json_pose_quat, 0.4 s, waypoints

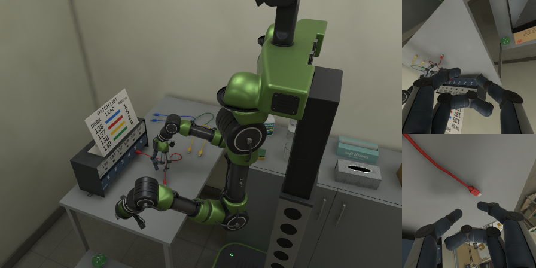R 517 0 976, -13 49 -86, -94 21 26, 4, tips 0 -21 145, 12 23 147, -12 -21 97. L 431 344 1107, 35 -50 -79, 57 78 -24, 5, tips 0 21 146, 12 -23 146, -12 22 97. Base. Camera -89 918 1998, 31 -74 -60, -92 -39 0
{"right": {"position": [0.517, 0.000, 0.976], "rotation": [0.098, -0.580, 0.772, 0.240], "gripper": 0.004, "thumb": [0.000, -0.021, 0.145], "index": [0.012, 0.023, 0.147], "middle": [-0.012, -0.021, 0.097]}, "left": {"position": [0.431, 0.344, 1.107], "rotation": [0.252, 0.259, 0.910, -0.205], "gripper": 0.005, "thumb": [0.000, 0.021, 0.146], "index": [0.012, -0.023, 0.146], "middle": [-0.012, 0.022, 0.097]}, "base": [0.000, 0.000, 0.000]}

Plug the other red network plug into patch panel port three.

{"right": {"position": [0.489, 0.018, 0.952], "rotation": [0.142, -0.698, 0.632, 0.306], "thumb": [0.000, -0.022, 0.145], "index": [0.012, 0.023, 0.146]}, "left": {"rotation": [0.252, 0.259, 0.910, -0.204], "gripper": 0.004, "index": [0.012, -0.024, 0.146], "middle": [-0.012, 0.022, 0.098]}}
